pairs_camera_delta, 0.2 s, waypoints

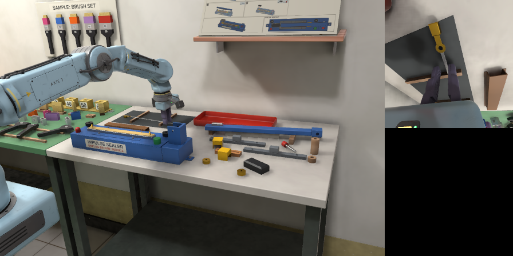R -102 -28 1322, 9 91 41, -51 40 -76, 16. Base. Camera 454, -5 -93 -35

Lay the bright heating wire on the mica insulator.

position x=+0 y=+0 z=+0 rotation rx=+0.0 ry=-0.2 rz=+0.5 grip=-16
